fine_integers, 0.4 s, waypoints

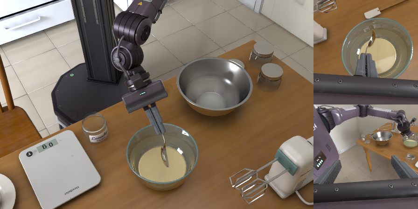R 321 -113 1169, -9 95 -30, 99 7 -9, 110. L 672 478 886, 51 52 -69, 42 -85 -33, 1. Camera 1225 595 1619, -65 -15 -75, -21 98 -1
32085,-11264,116914,-14064,-14092,-9233,11000,67200,47809,88609,-24910,-4086,-8784,139

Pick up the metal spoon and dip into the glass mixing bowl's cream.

32084,-11272,116928,-14052,-14103,-9242,11000,67753,48675,86260,-26164,-2303,-4141,0
